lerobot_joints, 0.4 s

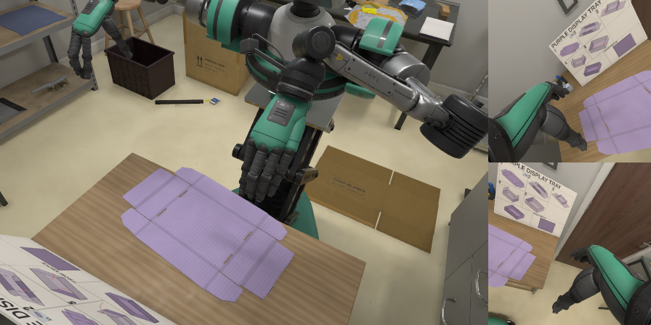R joints 45 94 -5 123 93 -83 47, 422 -329 271, 0 19 -98, 98 -18 -4, 96, tips 15 -12 123, 21 106 124, 4 106 125, -13 107 122, -28 104 102. L joints 103 43 -68 109 68 -97 60, 519 115 255, 0 0 -100, -100 0 0, 96, tips 15 12 123, 21 -106 124, 4 -106 125, -13 -107 122, -28 -104 102. Torso joints 228. Base. Camera 922 257 688, -65 -28 -71, -47 88 8
{"right_j1.pos": 44.9, "right_j2.pos": 94.2, "right_j3.pos": -4.7, "right_j4.pos": 122.8, "right_j5.pos": 93.4, "right_j6.pos": -82.9, "right_j7.pos": 47.4, "right_grip.pos": 100, "right_thumb_x.pos": 14.9, "right_thumb_y.pos": -12.0, "right_thumb_z.pos": 123.1, "right_index_x.pos": 21.1, "right_index_y.pos": 105.6, "right_index_z.pos": 124.2, "right_middle_x.pos": 3.9, "right_middle_y.pos": 106.3, "right_middle_z.pos": 125.3, "right_ring_x.pos": -12.5, "right_ring_y.pos": 106.7, "right_ring_z.pos": 121.6, "right_little_x.pos": -28.2, "right_little_y.pos": 104.4, "right_little_z.pos": 102.2, "left_j1.pos": 103.1, "left_j2.pos": 43.0, "left_j3.pos": -67.5, "left_j4.pos": 109.0, "left_j5.pos": 68.1, "left_j6.pos": -96.6, "left_j7.pos": 60.1, "left_grip.pos": 100, "left_thumb_x.pos": 15.1, "left_thumb_y.pos": 12.0, "left_thumb_z.pos": 123.1, "left_index_x.pos": 21.1, "left_index_y.pos": -105.7, "left_index_z.pos": 124.2, "left_middle_x.pos": 4.0, "left_middle_y.pos": -106.2, "left_middle_z.pos": 125.3, "left_ring_x.pos": -12.5, "left_ring_y.pos": -106.9, "left_ring_z.pos": 121.6, "left_little_x.pos": -28.1, "left_little_y.pos": -104.4, "left_little_z.pos": 102.2, "t1.pos": 228.5, "forward.pos": 0.0, "left.pos": 0.0, "turn_left.pos": 0.0}

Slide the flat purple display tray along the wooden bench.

{"right_j1.pos": 64.8, "right_j2.pos": 79.5, "right_j3.pos": -24.3, "right_j4.pos": 122.6, "right_j5.pos": 87.7, "right_j6.pos": -90.2, "right_j7.pos": 44.0, "right_grip.pos": 100, "right_thumb_x.pos": 14.9, "right_thumb_y.pos": -12.0, "right_thumb_z.pos": 123.1, "right_index_x.pos": 21.1, "right_index_y.pos": 105.6, "right_index_z.pos": 124.3, "right_middle_x.pos": 3.9, "right_middle_y.pos": 106.3, "right_middle_z.pos": 125.3, "right_ring_x.pos": -12.6, "right_ring_y.pos": 106.7, "right_ring_z.pos": 121.6, "right_little_x.pos": -28.2, "right_little_y.pos": 104.3, "right_little_z.pos": 102.2, "left_j1.pos": 103.0, "left_j2.pos": 43.0, "left_j3.pos": -67.5, "left_j4.pos": 109.0, "left_j5.pos": 68.0, "left_j6.pos": -96.7, "left_j7.pos": 60.1, "left_grip.pos": 100, "left_thumb_x.pos": 15.1, "left_thumb_y.pos": 12.0, "left_thumb_z.pos": 123.1, "left_index_x.pos": 21.1, "left_index_y.pos": -105.7, "left_index_z.pos": 124.2, "left_middle_x.pos": 4.0, "left_middle_y.pos": -106.2, "left_middle_z.pos": 125.3, "left_ring_x.pos": -12.5, "left_ring_y.pos": -106.9, "left_ring_z.pos": 121.6, "left_little_x.pos": -28.1, "left_little_y.pos": -104.4, "left_little_z.pos": 102.2, "t1.pos": 228.3, "forward.pos": 0.0, "left.pos": 0.0, "turn_left.pos": 0.0}
